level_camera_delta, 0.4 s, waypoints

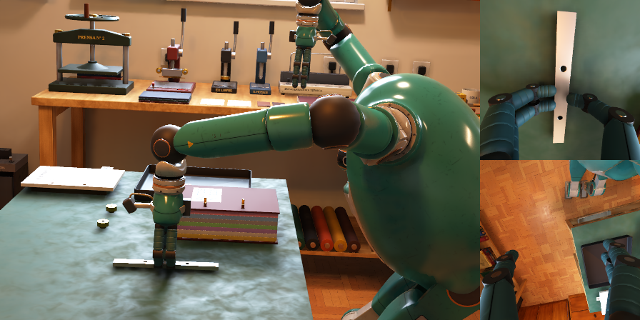R 190 257 1931, 0 100 0, -22 0 -98, 126, tips 0 -75 146, 12 74 147, -12 74 147. L -114 528 1223, -1 100 0, -1 0 100, 13, tips 0 18 130, 12 -13 131, -12 -13 131. Base. Camera 538, 1 25 97, 100 -5 0

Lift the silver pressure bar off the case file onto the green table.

R500500500 L500501500500500500504t500503500i500497500m500497500
